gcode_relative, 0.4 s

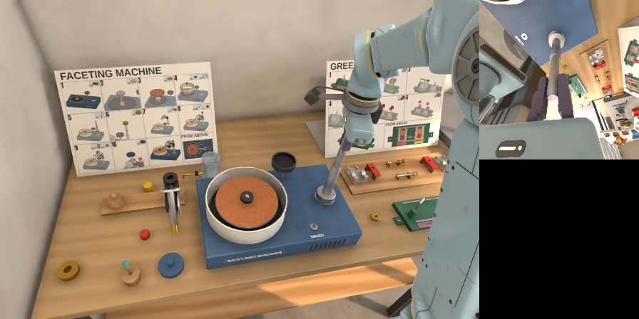R 5 -407 265, 0 0 -100, -33 -94 0, 15. Base. Camera 344 29 690, -16 -69 -71, -98 19 4

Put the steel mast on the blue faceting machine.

G91 G1 X-4.5 Y4.6 Z-0.2 A0.3 B-0.2 C-46.8 S8.0
